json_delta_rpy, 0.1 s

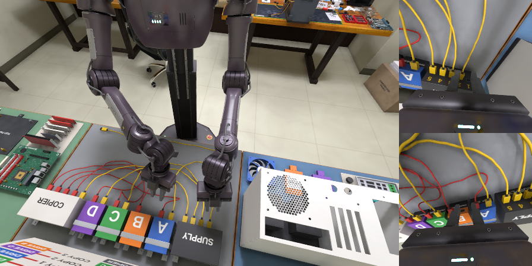R 578 -50 849, 36 -15 -92, 40 92 0, 26. L 619 152 850, 29 0 -96, -1 100 0, 26. Base. Camera 782 101 1540, -58 0 -82, -1 100 1

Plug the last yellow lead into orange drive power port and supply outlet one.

{"right": {"position": {"x": -19.5, "y": -17.8, "z": -0.1}, "rotation": {"roll": -0.2, "pitch": 0.0, "yaw": -4.1}}, "left": {"position": {"x": -14.6, "y": 3.8, "z": 0.3}, "rotation": {"roll": 0.0, "pitch": 0.0, "yaw": 3.9}}}
